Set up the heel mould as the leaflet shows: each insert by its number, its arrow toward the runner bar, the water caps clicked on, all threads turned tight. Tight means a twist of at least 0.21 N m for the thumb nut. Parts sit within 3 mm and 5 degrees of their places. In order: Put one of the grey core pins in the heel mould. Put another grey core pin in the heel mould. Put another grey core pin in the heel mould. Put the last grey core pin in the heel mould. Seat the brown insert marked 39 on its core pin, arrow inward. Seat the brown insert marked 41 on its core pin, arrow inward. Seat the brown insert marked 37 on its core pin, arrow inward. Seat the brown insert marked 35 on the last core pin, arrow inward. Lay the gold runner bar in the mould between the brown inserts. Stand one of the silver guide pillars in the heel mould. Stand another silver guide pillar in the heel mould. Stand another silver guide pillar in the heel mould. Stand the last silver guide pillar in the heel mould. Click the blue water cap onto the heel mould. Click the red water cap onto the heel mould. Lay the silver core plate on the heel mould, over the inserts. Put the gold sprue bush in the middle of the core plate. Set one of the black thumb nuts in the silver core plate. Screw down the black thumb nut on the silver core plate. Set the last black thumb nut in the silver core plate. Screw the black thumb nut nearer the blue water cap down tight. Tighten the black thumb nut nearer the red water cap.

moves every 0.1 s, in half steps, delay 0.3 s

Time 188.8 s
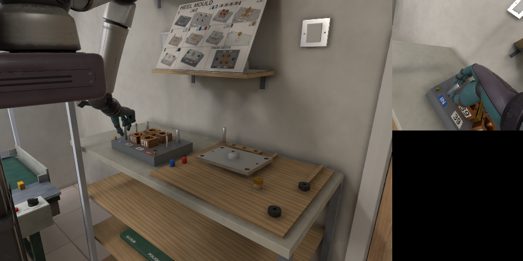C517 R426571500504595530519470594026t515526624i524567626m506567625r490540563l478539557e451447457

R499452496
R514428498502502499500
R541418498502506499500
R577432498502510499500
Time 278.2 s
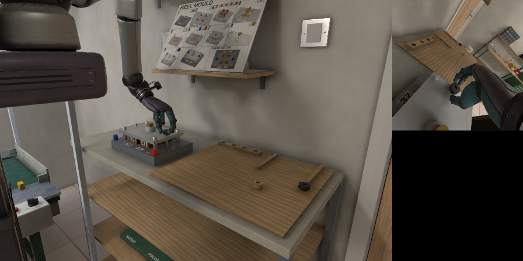C517 R472565480515598491584483448037t514520624i525572625m506573626r490542557l478541552e451442455

R495498491498392501500t500501500r500500502l501499502e422476498
R497498490498400501500r500500502e456488499
R499498490498404501500r500500502l500500502
R499500490498406501500r500500502
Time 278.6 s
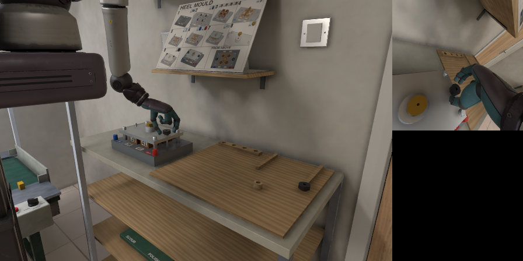C517 R473565480518598503597482513040t515519624i524574625m506574626r490540563l478540556e441433454

R500500492501404502500
R500500494501400502500
R501500496501396504500
R499498496501392504500
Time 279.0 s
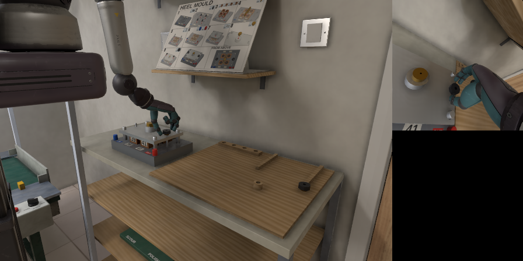C517 R473564479515598510576482562039t515520624i524574625m506574626r490540565l478539559e438431453

R501498496503388503500e612504462
R503496495503386503500e590508467
R507498494502382501500e537526497
R507498496502376501500e494544523
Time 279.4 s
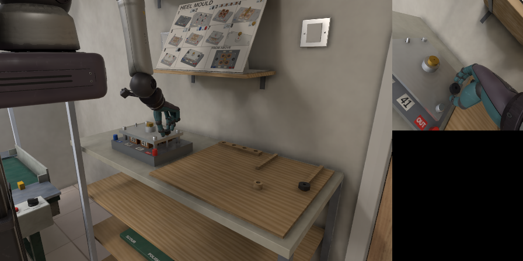C517 R473565479506599515532484593039t515520624i524574625m506574626r490540566l478539559e456431450

R505500494501376502500e481554533
R503500495496382501500
R504500493496402501500
R504498493496436501500
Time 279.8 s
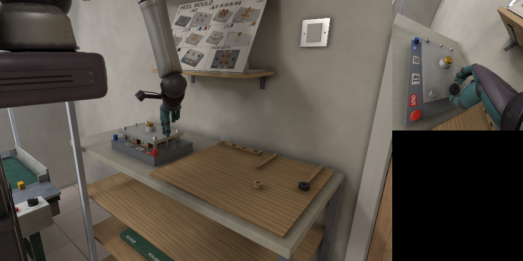C517 R473564480496598518469482593039t515520624i524574625m506574626r490540566l478539559e464434448

hold
R501498496
hold
hold
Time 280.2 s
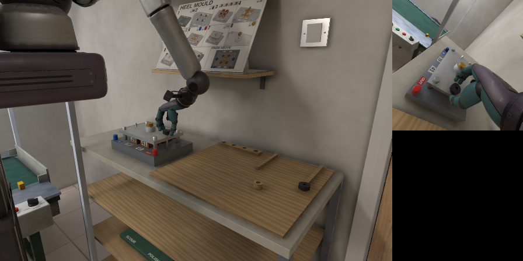C517 R473565479487599511424483562039t515520624i524574625m506574626r490540566l478539559e462442452

hold
hold
hold
R500498500502500499500
hold
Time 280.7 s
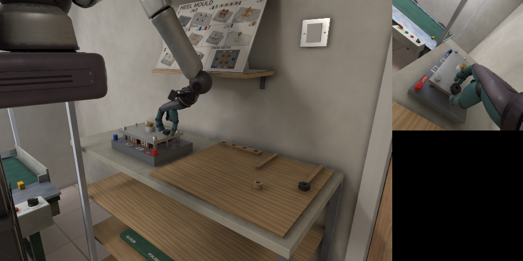C517 R473565479486599510421483559039t515520624i524574625m506574626r490540566l478539559e462442452

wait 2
Rt500504500i500496500m500496500
R499498498500502500500t500505500i500495500m500494500
Rt500505500i500495500
R499500498500504500500t500505500i500495500m500494500
R499500496500506500500t500504500i500495500m500494500
R499500496500512500500t500504500i500495500m500499500
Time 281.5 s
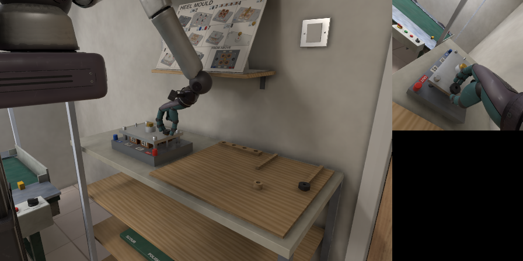C517 R473565479486599510421483559031t515524624i524570625m506570626r490540566l478539559e462442452

R499498496500536500500t500504499i500498499m500497498
R497500497500564500500t501513496i499494498m499493496r500500497l501500498
R497498497502592499500t503520494i498491497m499489496
R497498497502610499500t502516495i499493498m499492497r500500497l501501497e522452468
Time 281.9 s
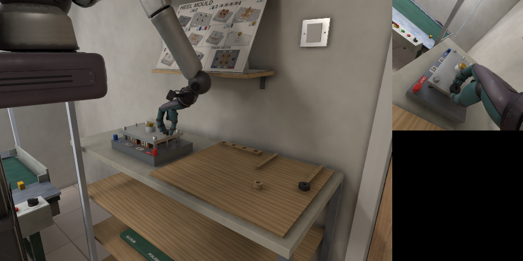C517 R473565479487599511424483562026t515526625i524566626m507568626r490540566l478539559e462442452

R496498495502618499500m500492498r500500497e524454468
R494498495500618500500t501519495i499493498m500492497r500500497l501500498
R494498495498616501500t501522494i499492498m500491497r500500497l500500498
R494498495498612501500t501523493i498491498m499490496r500500497l500500498
